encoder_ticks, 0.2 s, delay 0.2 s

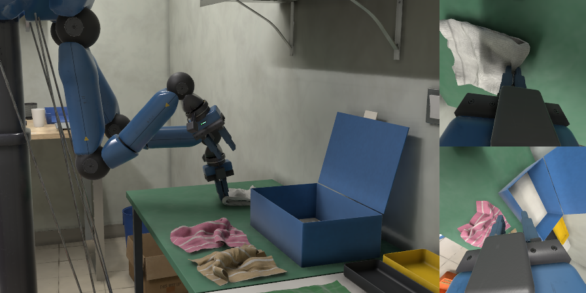R joints 15 -2 139 9 -103 -76, 466 -284 1046, 58 1 -82, 75 -41 52, 38. L joints -24 21 73 -4 -81 -72, 568 17 819, 22 -2 -98, -97 10 -22, 8. Torso joints 718. Base. Camera -39 -1748 1334, 31 93 -18, 95 -32 0
2220,2029,3632,2152,874,1183,38,1777,2282,2875,2003,1123,1232,8,718,0,0,2048

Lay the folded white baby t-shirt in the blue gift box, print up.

2219,2030,3631,2152,873,1184,38,1779,2289,2869,2004,1115,1230,8,718,0,0,2048
